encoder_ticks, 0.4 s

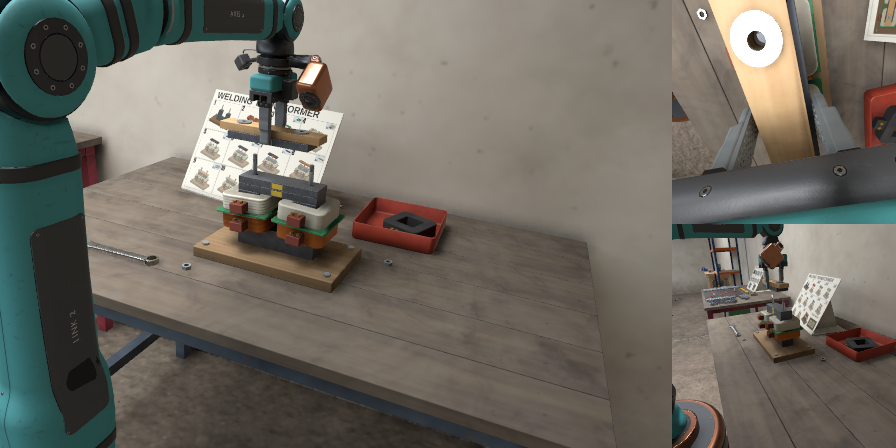R joints -10 -5 96 0 89 90, 602 93 266, 0 0 -100, 99 16 0, 50. Camera -224 -523 520, 81 44 -39, 51 -86 8
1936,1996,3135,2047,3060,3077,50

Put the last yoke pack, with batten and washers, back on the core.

1965,1996,3158,2044,3038,3050,40
